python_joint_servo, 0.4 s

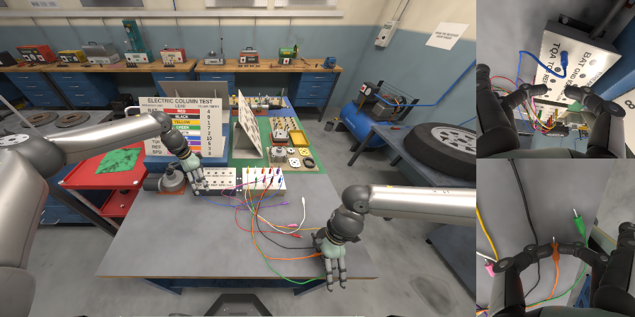R joints 90 64 -124 130 -66 -16 -38, 310 -304 20, -10 0 -99, -98 -16 10, 4, tips 0 -12 128, 23 95 136, 0 9 130, -23 95 135. L joints 89 38 -99 83 -65 11 -31, 611 164 117, 4 -31 -95, 98 20 -2, 23, tips 0 22 129, 23 -97 134, 0 -19 130, -23 -96 134. Torso joints 858. Base. Head 0 44. Camera 139 -2 689, 72 0 -70, 0 -100 0
right.servo_j([1.577, 1.123, -2.160, 2.266, -1.150, -0.274, -0.657])
right.gripper.move(0.004)
right.move_thumb(0.000, -0.012, 0.128)
right.move_index(0.023, 0.095, 0.136)
right.move_middle(0.000, 0.009, 0.130)
right.move_ring(-0.023, 0.095, 0.135)
left.servo_j([1.556, 0.661, -1.735, 1.446, -1.135, 0.196, -0.549])
left.gripper.move(0.023)
left.move_thumb(0.000, 0.022, 0.129)
left.move_index(0.023, -0.097, 0.134)
left.move_middle(0.000, -0.019, 0.130)
left.move_ring(-0.023, -0.096, 0.134)
torso.move(0.858)
base.move(0.000, 0.000, 0.000)
head.move(-0.001, 0.768)

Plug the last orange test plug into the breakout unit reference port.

right.servo_j([1.715, 1.094, -2.055, 2.243, -1.241, 0.089, -0.653])
right.gripper.move(0.000)
right.move_thumb(0.000, 0.003, 0.117)
right.move_index(0.023, 0.083, 0.143)
right.move_middle(0.000, -0.017, 0.110)
right.move_ring(-0.023, 0.088, 0.140)
left.servo_j([1.582, 0.819, -1.651, 1.694, -1.088, 0.257, -0.657])
left.gripper.move(0.022)
left.move_thumb(0.000, 0.021, 0.129)
left.move_index(0.023, -0.103, 0.130)
left.move_middle(0.000, -0.019, 0.131)
left.move_ring(-0.023, -0.102, 0.129)
torso.move(0.860)
head.move(-0.003, 0.769)
